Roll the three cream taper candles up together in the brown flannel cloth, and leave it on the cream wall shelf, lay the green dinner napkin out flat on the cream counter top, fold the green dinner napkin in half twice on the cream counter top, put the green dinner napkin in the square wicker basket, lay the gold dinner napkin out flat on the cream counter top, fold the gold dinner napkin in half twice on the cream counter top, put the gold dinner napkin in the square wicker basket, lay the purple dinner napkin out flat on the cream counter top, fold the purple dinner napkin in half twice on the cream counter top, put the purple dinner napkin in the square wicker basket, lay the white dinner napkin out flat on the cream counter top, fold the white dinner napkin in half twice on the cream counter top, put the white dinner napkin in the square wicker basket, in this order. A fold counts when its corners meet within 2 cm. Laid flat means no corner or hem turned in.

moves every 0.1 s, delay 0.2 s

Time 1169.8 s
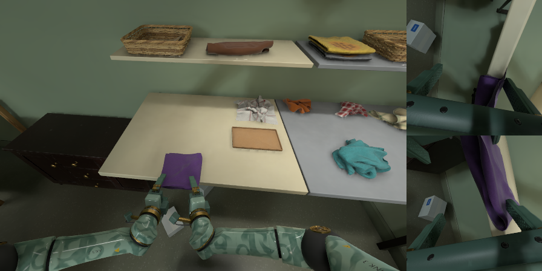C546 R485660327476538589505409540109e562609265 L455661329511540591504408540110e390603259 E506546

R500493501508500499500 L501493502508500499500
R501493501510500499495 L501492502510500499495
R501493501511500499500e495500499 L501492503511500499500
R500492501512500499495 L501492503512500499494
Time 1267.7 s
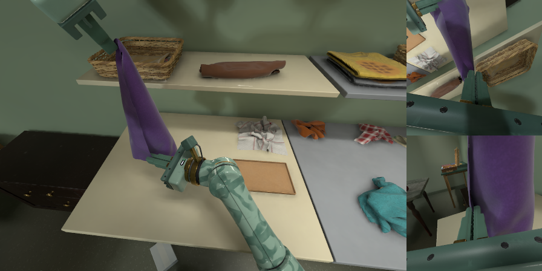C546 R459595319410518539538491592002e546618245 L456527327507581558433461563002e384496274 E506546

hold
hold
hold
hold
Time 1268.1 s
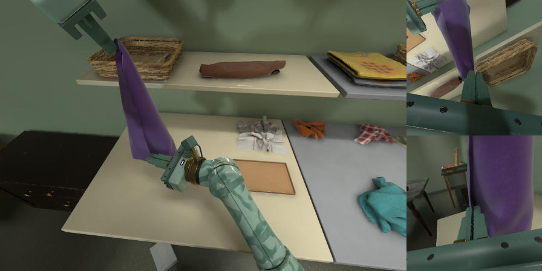C546 R459595319410518539538491592002e546618245 L456527327507581558433461563002e384496274 E506546

hold
hold
hold
hold
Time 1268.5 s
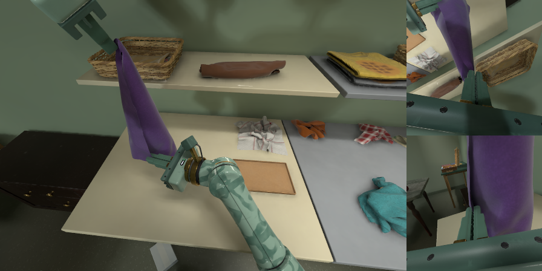C546 R459595319410518539538491592002e546618245 L456527327507581558433461563002e384496274 E506546

hold
hold
hold
hold
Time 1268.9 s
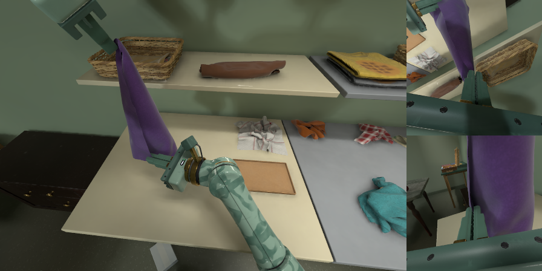C546 R459595319410518539538491592002e546618245 L456527327507581558433461563002e384496274 E506546

hold
hold
hold
hold
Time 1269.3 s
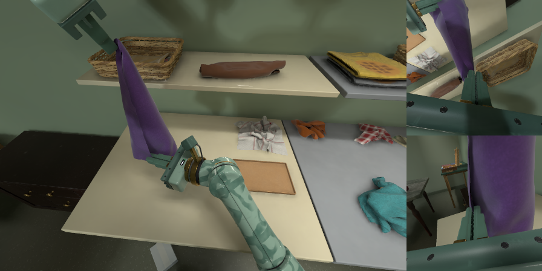C546 R459595319410518539538491592002e546618245 L456527327507581558433461563002e384496274 E506546

hold
hold
hold
hold
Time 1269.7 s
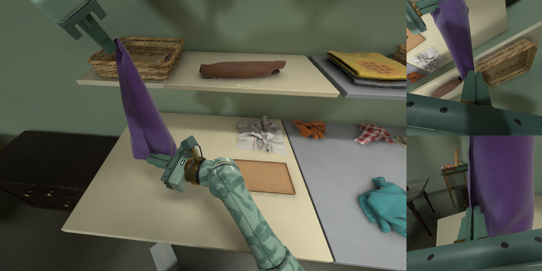C546 R459595319410518539538491592002e546618245 L456527327507581558433461563002e384496274 E506546

hold
hold
hold
hold
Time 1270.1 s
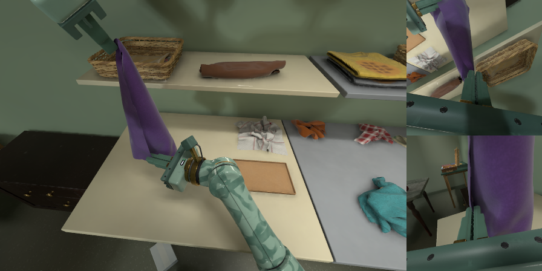C546 R459595319410518539538491592002e546618245 L456527327507581558433461563002e384496274 E506546

hold
hold
hold
hold
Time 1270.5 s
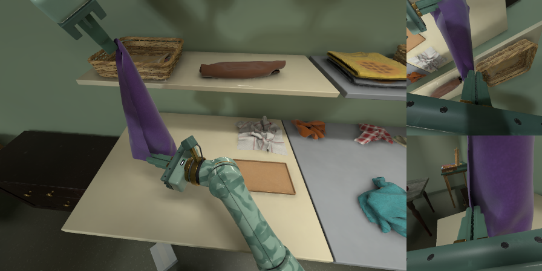C546 R459595319410518539538491592002e546618245 L456527327507581558433461563002e384496274 E506546

hold
hold
hold
R502499498500500499500 L500500499500496498500
R505498495499499497500 L499500499499493496500e500503503
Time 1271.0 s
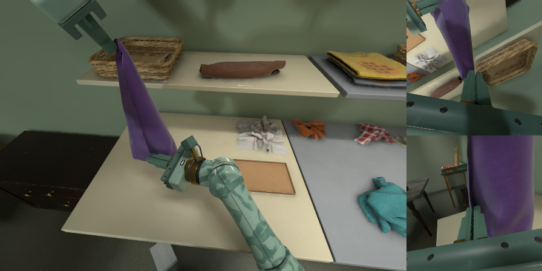C546 R459595319410518539538491592002e546618245 L456527327507581558433461563002e384496274 E506546

R509495492499498495500 L498500499499492495500
R511493491499498494500e506499504 L497501500498491494500e497505503
R514491489500498493500e508498505 L496501500498490493500
R516490488500498493500e512498508 L495502500498489492500
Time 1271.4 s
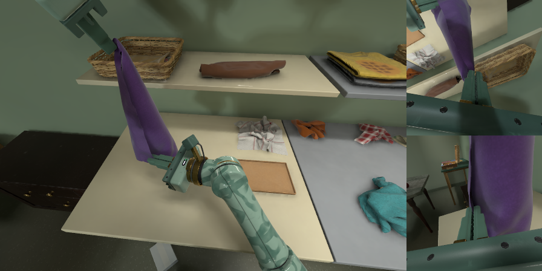C546 R461594317410522538537490593002e548618245 L455527327506581558426465557002e384496275 E506546

R518489488499497492500e514497513 L494503499499489492500
R518488489499497492500 L494503499498488492500
R517488491499497492500 L494503500498487492500
R517488493499497492500 L494503500498487492500e496506501
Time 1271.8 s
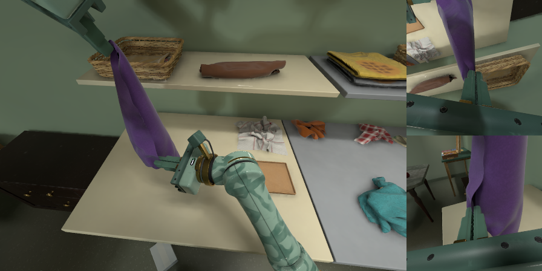C546 R467590312412531535533488594002e552617248 L453528327506582556414475545002e382498274 E506546

R516488495499498491500 L493503499498487491500e495508502
R515488498499499490500 L493503499498487491500
R515487498499499490500 L493503499498487492500
R517486498499499490500 L494503499498488492500
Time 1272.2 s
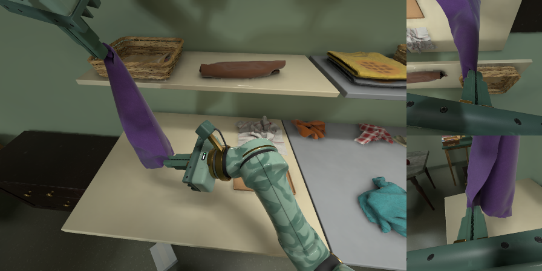C546 R475585309415542532528485595002e558613257 L450530327506583555405488528002e380500274 E506546

R518485499500499489500 L496503499498488492500e496505499
R517484499500498488500 L496504499498488492500e496508502
R515484500499498488500 L495504499498489493500
R515484500499499489500 L495503499498490494500
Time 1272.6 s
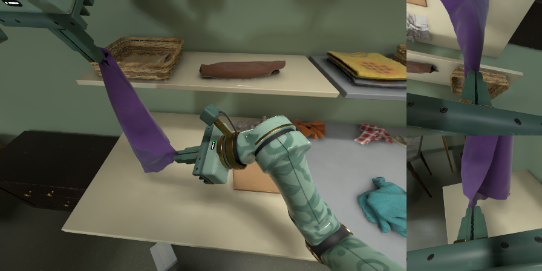C546 R482579308422555531525482595002e565605271 L447531327506584553401500510002e379501273 E506546

R514484499499499489500 L495504499497490494500
R513485499499499489500e512461525 L496504498497489494500
R511486500499499489500e509461522 L495504498498489495500
R510487501499499489500e508461519 L495504498498490495500
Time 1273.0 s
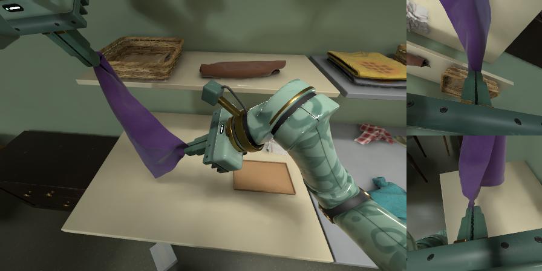C546 R489572308432568529520480596002e573589284 L445533327506586551401510494002e377503273 E506546

R508488501499499489500e506462517 L495505498498490494500
R507488502500500490500e504464514 L496505498498490494500e497506501
R506488503500501490500e502465512 L496505498498490495500e497508503
R506488503500501490500 L496506498498490495500e497506502
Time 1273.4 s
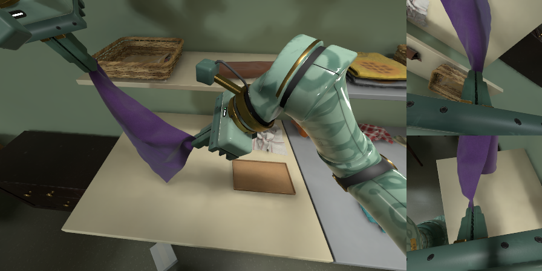C546 R493566308444578527516479596002e576572293 L443535326505587549404518478002e376503271 E506546

R506488503500501490500 L497506497498490494500
R506489504500501490500 L497506497497490494500
R505489504500501491500 L497506497497490495500
R505490504500501491500 L497506498498490495500
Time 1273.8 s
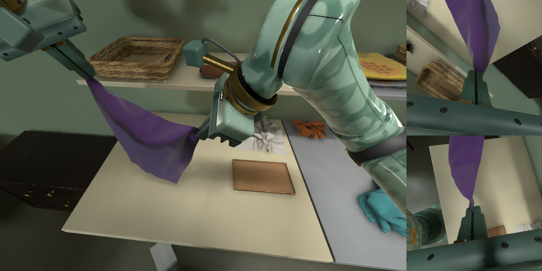C546 R496561309457586527514477596002e577557297 L442538325505588547411525463002e375506272 E506546

R505491504500501491500 L497506497498490495500
R504491503500501491500 L497506496498491495500
R504492502501501492500 L498508496498491496500
R504493501501501493500 L498509496497492497500
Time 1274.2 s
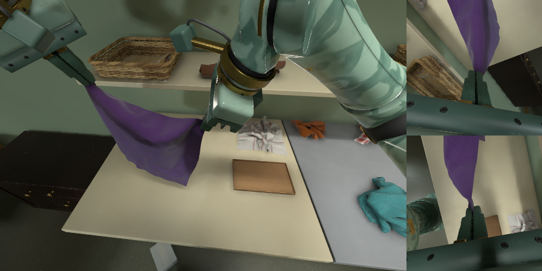C546 R498557311469591527513475596002e576544299 L440541324505590544419529449002e374507271 E506546

R503495500500500494500 L498509495496492497500
R502495500499500495500 L498511494496491496500
R502496499499501496500 L498511494497492496500
R502496499500501496500 L498511493497492497500
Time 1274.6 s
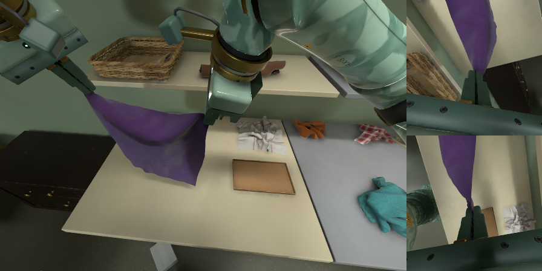C546 R499554312480594528511474596002e575535299 L439545323504591540428531438002e373508270 E506546

R502497499500501496500 L498510494497492497500
R501496500500501497500 L499509495497493497500
R501498500500501497500 L499507496497494498500
R501498500 L499504497498495499500
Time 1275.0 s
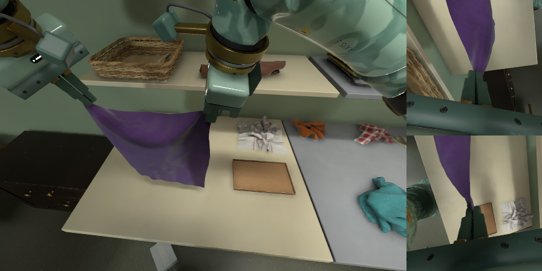C546 R500553312486595527511474596002e574529298 L439550320504593537438531428002e372510270 E506546

R501499499500500499500e498502501 L500501498
Re499503501
hold
hold
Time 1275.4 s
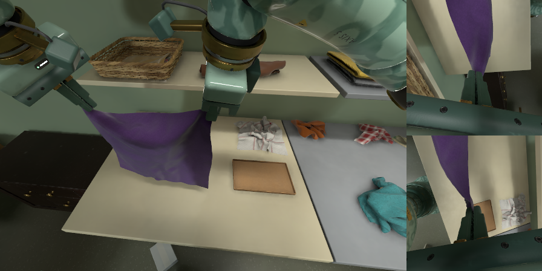C546 R501552312489596527511474596002e573527298 L438552319504594534444530423002e372510270 E506546

hold
hold
hold
hold
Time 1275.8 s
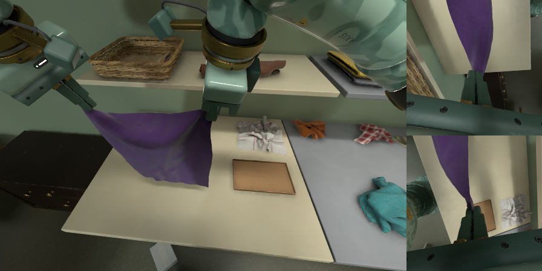C546 R500552312489596527511474596002e573527298 L438552319504594534444530423002e372510270 E506546

hold
hold
hold
hold
